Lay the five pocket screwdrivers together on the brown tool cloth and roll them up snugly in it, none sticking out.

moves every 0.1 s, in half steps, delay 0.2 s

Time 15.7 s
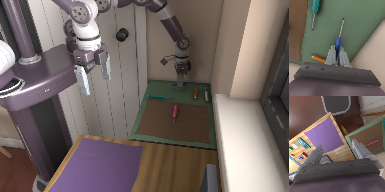C534 R457591399500600500551500586094e402493404 L539647486500600501494499600014e494536487

L462494409498426501500
L462494409498426500500
L463492407500424500500
L465492407500424500500
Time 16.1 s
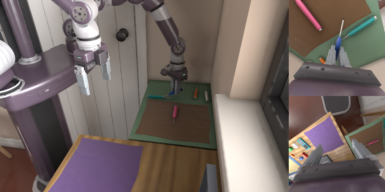C534 R457591399500600500551500586094e402493404 L532646467500600500441500581014e491532475

L465500413498428500500
L474520436498448500500
L485540461498470501500
L494540484498488500500
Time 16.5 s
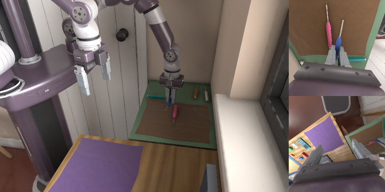C534 R457591399500600500551500586094e402493404 L524645447500600501407500536014e486530463

L499530496498496500510
L498514500498500500505
hold
L498498500
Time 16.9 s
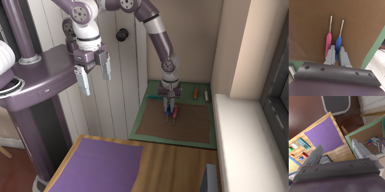C534 R457591399500600500551500586094e402493404 L522653442499600500403499523024e487536459

hold
hold
hold
hold
